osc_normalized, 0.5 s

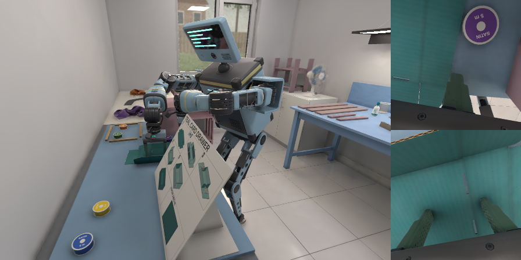R 597 2 26, -1 -1 -100, 86 -50 0, 80. L 393 -51 55, 0 -1 -100, -51 -86 1, 0. Base. Camera 978 799 509, -58 -72 -38, -78 63 1

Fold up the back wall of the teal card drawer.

[0.002, 0.000, -0.028, 0.000, 0.000, 0.000, -0.46, 0.009, -0.034, -0.094, 0.000, -0.003, 0.014, 0.99, 0.000, 0.000, 0.000]
